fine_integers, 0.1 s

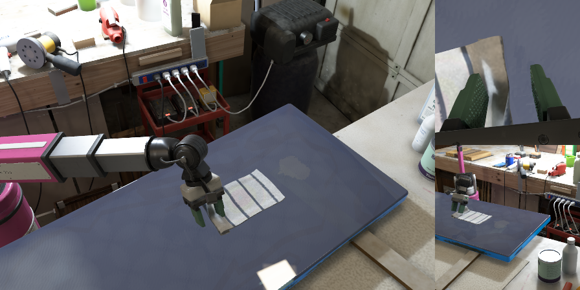R 542 -560 987, 6 -48 -87, -99 -12 0, 50. Camera 284 -1126 1867, 31 64 -71, 90 -43 1
54167,-55987,98672,20563,-18323,5378,4957

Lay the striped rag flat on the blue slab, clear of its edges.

54137,-56028,98677,20561,-18323,5378,4958
